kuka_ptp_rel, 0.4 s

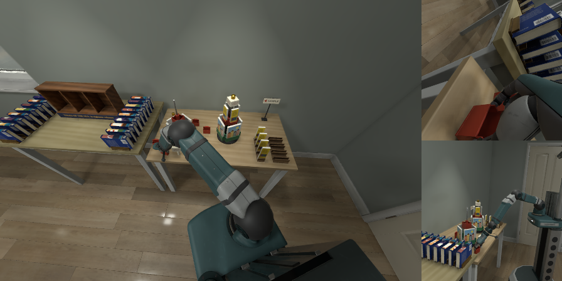R joints -25 66 80 -8 -35, 686 282 44, 30 -24 -92, 62 79 0, 36, tips 15 10 124, 15 79 125, 6 44 71. Torso joints 646. Base. Head -19 50. Camera 13 149 873, 60 -21 -77, -32 -95 0

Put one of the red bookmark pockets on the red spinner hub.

PTP_REL {A1 1.33, A2 -7.53, A3 1.65, A4 5.84, A5 -0.27}
GRIP(21.4)
SET_thumb({thumb_x 0.3, thumb_y 1.5, thumb_z -0.1})
SET_index({index_x 0.1, index_y -1.1, index_z -0.1})
SET_middle({middle_x 0.0, middle_y 0.1, middle_z -3.3})
